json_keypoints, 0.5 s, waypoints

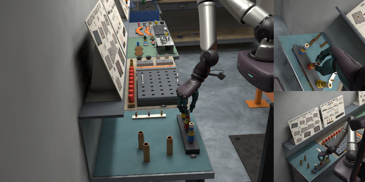R 389 42 125, 2 0 -100, 90 44 1, 11, tips 15 32 124, 24 57 125, 7 59 126, -10 43 56, -22 42 51. Base. Camera 650 1075 753, -5 -89 -45, -100 8 -6
{"arm": {"points": [386.4, 42.1, 245.1, 374.8, 34.7, 124.9, 402.5, 48.3, 125.3], "thumb": [15.5, 32.1, 124.3], "index": [24.1, 57.2, 125.4], "middle": [6.9, 58.7, 125.6], "ring": [-10.5, 42.9, 55.8], "little": [-21.8, 41.8, 51.3]}, "base": [0.0, 0.0, 0.000]}

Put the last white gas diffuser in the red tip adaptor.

{"arm": {"points": [386.0, 42.2, 237.0, 379.3, 37.2, 116.9, 397.2, 46.0, 117.2], "thumb": [17.5, 46.1, 120.3], "index": [22.6, 51.6, 123.4], "middle": [5.9, 50.1, 121.5], "ring": [-10.7, 43.3, 55.6], "little": [-21.4, 41.7, 51.3]}, "base": [-0.1, -0.4, 0.000]}
